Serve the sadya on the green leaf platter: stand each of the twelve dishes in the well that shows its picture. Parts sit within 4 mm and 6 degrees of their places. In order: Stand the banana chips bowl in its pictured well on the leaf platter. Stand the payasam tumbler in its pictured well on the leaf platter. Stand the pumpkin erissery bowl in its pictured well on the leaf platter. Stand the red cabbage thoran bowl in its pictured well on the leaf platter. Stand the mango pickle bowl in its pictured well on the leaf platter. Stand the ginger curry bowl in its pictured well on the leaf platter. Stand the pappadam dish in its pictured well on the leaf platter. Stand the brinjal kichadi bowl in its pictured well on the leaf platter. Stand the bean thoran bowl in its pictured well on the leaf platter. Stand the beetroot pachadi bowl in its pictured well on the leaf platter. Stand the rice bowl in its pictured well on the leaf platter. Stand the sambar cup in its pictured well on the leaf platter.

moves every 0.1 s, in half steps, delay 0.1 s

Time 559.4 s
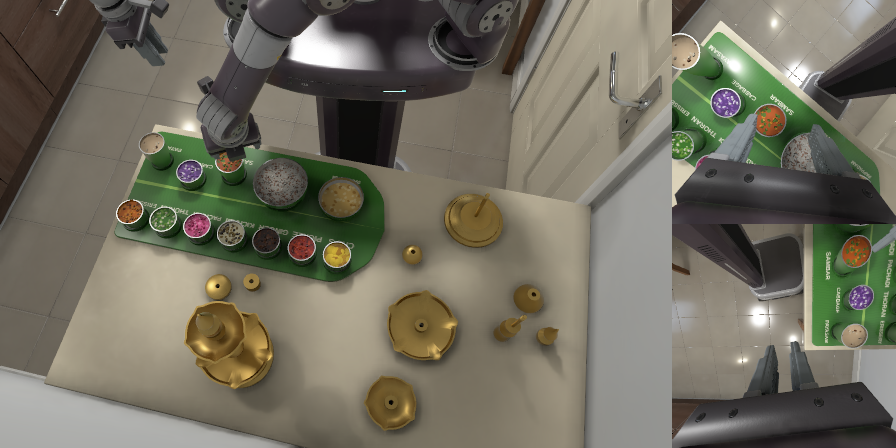C566 R410705437521598501491503400020e431588434 L448721394488594532596502528072e496617394

L566432501
L556438501
L541452501
L529468502
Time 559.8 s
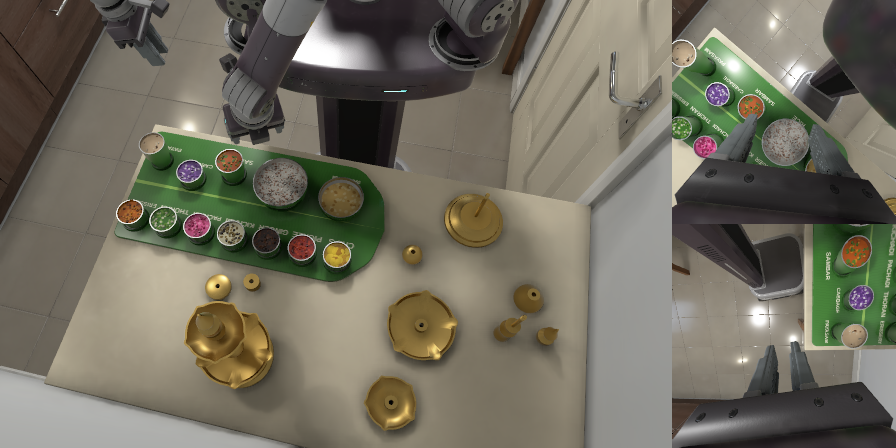C566 R410705437521598501491503400020e431588434 L460708394488594532596502528072e507603396

L515482500
hold
hold
hold
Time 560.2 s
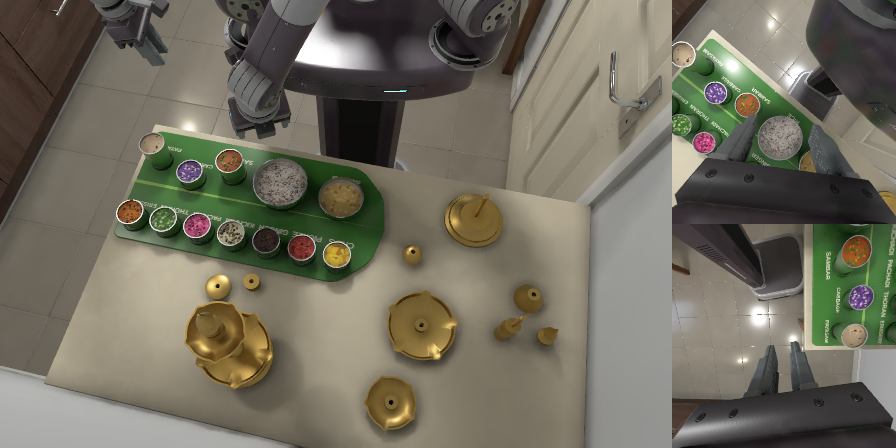C566 R410705437521598501491503400020e431588434 L462705394489594533596501528072e510600397

hold
hold
hold
hold
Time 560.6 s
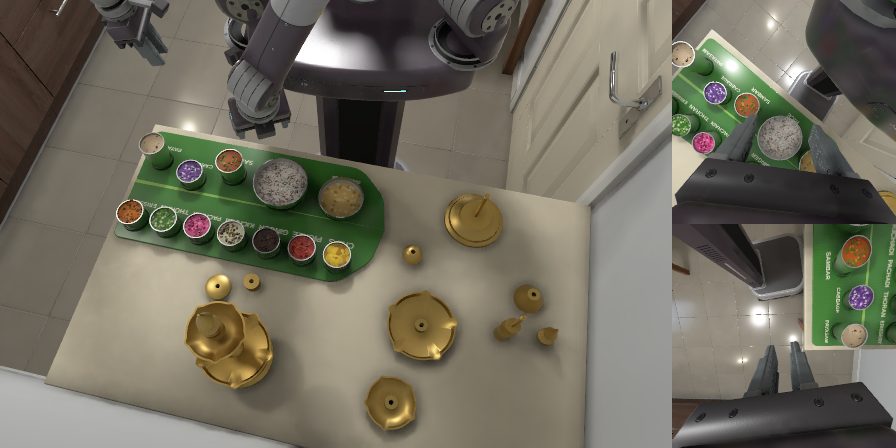C566 R410705437521598501491503400020e431588434 L462705394489594533596501528072e510600397

hold
hold
hold
hold
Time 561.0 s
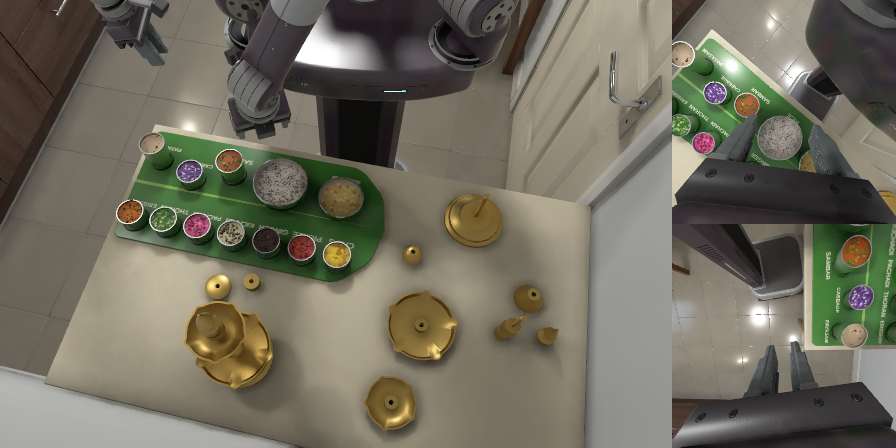C566 R410705437521598501491503400020e431588434 L462705394489594533596501528072e510600397

done
